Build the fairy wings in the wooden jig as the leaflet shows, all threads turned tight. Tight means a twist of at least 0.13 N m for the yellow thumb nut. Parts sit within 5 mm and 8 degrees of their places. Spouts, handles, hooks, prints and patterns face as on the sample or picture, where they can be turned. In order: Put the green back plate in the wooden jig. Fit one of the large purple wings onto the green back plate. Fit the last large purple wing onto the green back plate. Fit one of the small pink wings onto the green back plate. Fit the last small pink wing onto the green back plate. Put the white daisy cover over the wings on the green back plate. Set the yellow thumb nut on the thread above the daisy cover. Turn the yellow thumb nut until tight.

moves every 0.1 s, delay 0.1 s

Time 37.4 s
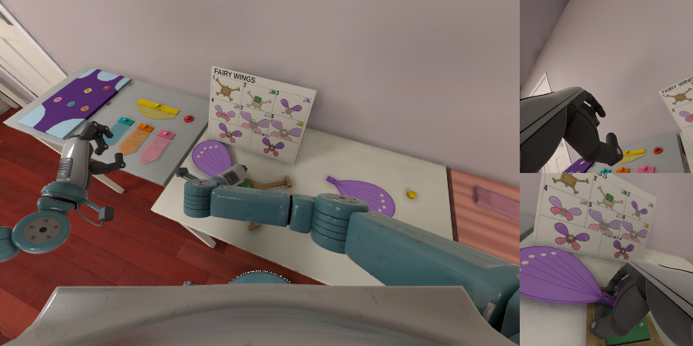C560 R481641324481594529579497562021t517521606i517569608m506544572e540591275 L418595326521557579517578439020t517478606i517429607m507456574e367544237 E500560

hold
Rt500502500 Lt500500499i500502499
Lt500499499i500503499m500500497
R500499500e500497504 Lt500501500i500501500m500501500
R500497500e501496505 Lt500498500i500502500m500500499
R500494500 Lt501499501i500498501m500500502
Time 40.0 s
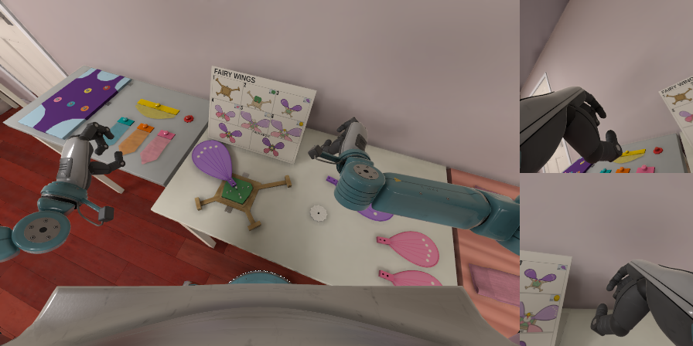C560 R557603337481573566569462561017t517525606i517570608m506544574e614577266 L418595326521557579517578439016t517475607i517431608m506457574e367544237 E500560

R550489487510499498500e537469462
R549489481509499498500e534465460
R545490478508499498500e528463463
R539492478507499499500
R531493480506499499500
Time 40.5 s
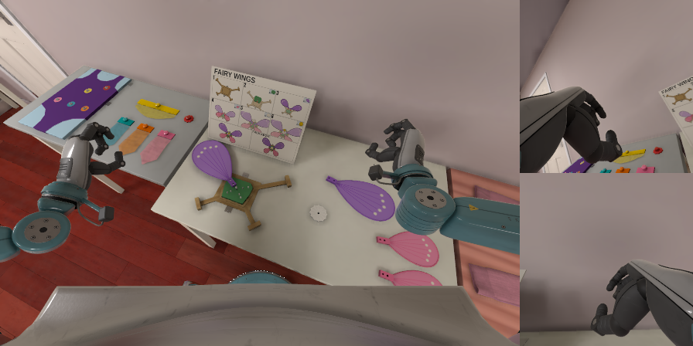C560 R582597329482562577566450556017t517525606i517570608m506544574e632559246 L418595326521557579517578439016t517475607i517431608m506457574e367544237 E500560

R524495485504499499500
R515497490502500499500
hold
R501500499501500500500
hold
